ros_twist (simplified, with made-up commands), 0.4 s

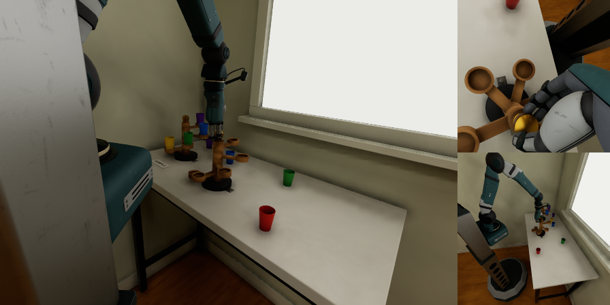R 460 -215 197, 59 -10 -80, -79 14 -60, 27, tips 16 27 124, 21 68 126, 4 69 126. Base. Camera -238 -230 367, 94 -3 -33, -1 -100 6

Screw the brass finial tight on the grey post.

twist: {linear: {x: 0.004, y: -0.010, z: 0.004}, angular: {x: 0.00, y: 0.00, z: 1.90}}
gripper: {position: 0.037}
thumb: {thumb_x: 0.001, thumb_y: -0.014, thumb_z: 0.000}
index: {index_x: 0.000, index_y: 0.014, index_z: 0.000}
middle: {middle_x: 0.000, middle_y: 0.012, middle_z: 0.000}
cmd_vel: {linear: {x: 0.000, y: 0.000}, angular: {z: 0.000}}
